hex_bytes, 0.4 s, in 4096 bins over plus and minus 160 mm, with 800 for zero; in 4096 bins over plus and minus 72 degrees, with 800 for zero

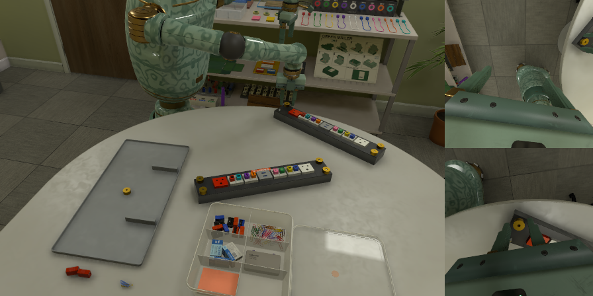R 276 707 1248, -1 100 1, 99 1 -13, 36. L 288 530 1506, 0 100 0, -47 0 -89, 110. Base. Camera 763, 1 61 80, 100 -1 0

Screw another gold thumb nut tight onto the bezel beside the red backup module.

7FC8048067FC7F92B7AD1800800800800800800000800800800
